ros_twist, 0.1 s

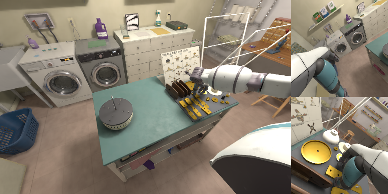R 564 -706 51, 0 0 -100, 0 -100 0, 41, tips 21 27 153, 30 88 154, 6 89 154. L 454 477 558, 0 0 -100, -100 0 0, 119, tips 21 14 152, 30 -130 154, 6 -130 154. Base. Head -25 46. Camera 151 -34 685, 63 -29 -72, -42 -91 0

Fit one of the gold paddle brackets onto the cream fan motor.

right_twist: {linear: {x: -0.005, y: -0.001, z: -0.009}, angular: {x: 0.00, y: 0.00, z: 0.00}}
right_gripper: {position: 0.041}
right_thumb: {thumb_x: 0.000, thumb_y: 0.000, thumb_z: 0.000}
right_index: {index_x: 0.000, index_y: 0.000, index_z: 0.000}
right_middle: {middle_x: 0.000, middle_y: 0.000, middle_z: 0.000}
left_twist: {linear: {x: 0.000, y: 0.000, z: 0.000}, angular: {x: 0.00, y: 0.00, z: 0.00}}
left_gripper: {position: 0.119}
left_thumb: {thumb_x: 0.000, thumb_y: 0.000, thumb_z: 0.000}
left_index: {index_x: 0.000, index_y: 0.000, index_z: 0.000}
left_middle: {middle_x: 0.000, middle_y: 0.000, middle_z: 0.000}
cmd_vel: {linear: {x: 0.000, y: 0.000}, angular: {z: 0.00}}
head: {pan: 0.00, tilt: 0.00}
